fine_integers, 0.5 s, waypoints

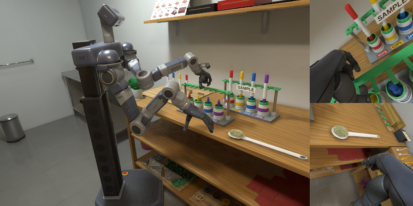R 481 -322 130, 0 0 -100, 100 0 0, 96, tips 15 -12 123, 21 106 124, 4 106 125, -13 107 122, -28 104 102. L 590 118 191, 3 0 -100, -72 -70 -1, 19, tips 16 -23 107, 17 -70 108, 7 -44 66, -10 -43 58, -22 -40 52. Base. Camera 383 -1173 602, -10 93 -36, 99 7 -9
48143,-32155,13014,-22193,-22193,5,9600,1494,-1204,12306,2111,10564,12424,394,10633,12532,-1255,10668,12163,-2816,10436,10223,58952,11789,19067,-28878,12227,-397,1911,1640,-2317,10657,1689,-7033,10757,651,-4424,6591,-997,-4277,5794,-2170,-4005,5250,0,0,0

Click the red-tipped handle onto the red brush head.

48134,-32145,13024,-22200,-22198,23,9600,1492,-1200,12307,2112,10562,12425,393,10631,12533,-1256,10666,12164,-2816,10434,10224,58905,11796,21119,-28863,12219,-391,2074,1624,-2286,10660,1675,-7187,10715,651,-4360,7339,-988,-4038,6625,-2141,-3972,5887,-14,18,-2
